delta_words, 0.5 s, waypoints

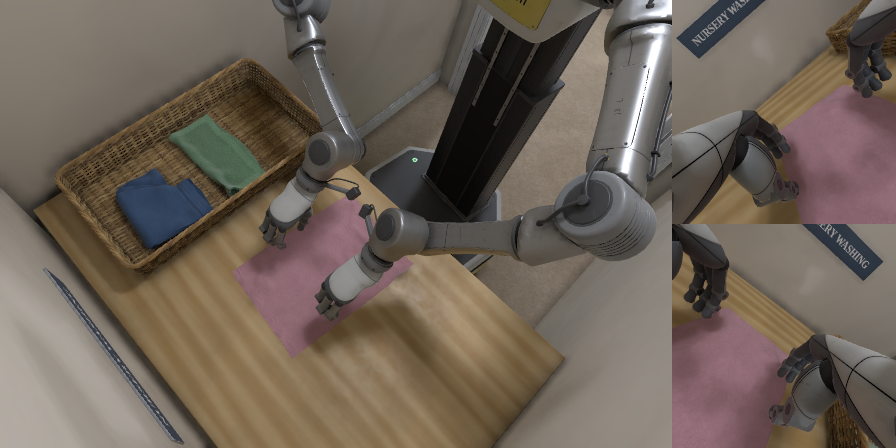R -44 1020 498, -2 100 -1, -76 -3 -65, 42, tips 14 21 134, 25 80 136, 7 80 136, -11 81 131. L 63 1020 355, -1 100 -1, 80 2 60, 43, tips 14 -21 134, 25 -80 135, 7 -80 135, -12 -81 131. Base. Camera 1089, 5 89 46, 100 -6 0

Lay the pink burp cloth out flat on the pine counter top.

R left 15 down 5 near 13 tipaway 0 open 1t500500500i500500500m500500500r500500500 L left 15 down 5 near 11 cw 1 tipleft 1 open 1t500500500i500500500m500500500r500500500 B500500500
